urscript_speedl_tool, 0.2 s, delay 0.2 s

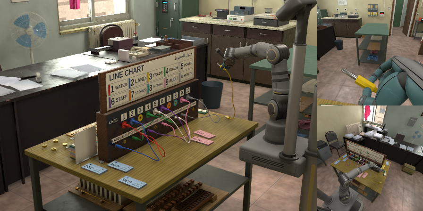R 369 611 2434, -46 71 53, 76 0 65, 2, tips 15 28 90, 15 49 91, 5 38 53. Base. Camera 942, 0 32 95, 100 1 0

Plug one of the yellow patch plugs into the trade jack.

speedl(in_tool([0.096, -0.007, -0.086, 0.00, 0.16, -0.02]), a=5)
rq_move(255)
set_thumb([0.000, 0.000, 0.000])
set_index([0.000, 0.000, 0.000])
set_middle([0.000, 0.000, 0.000])
set_base([0.000, 0.000, 0.00])
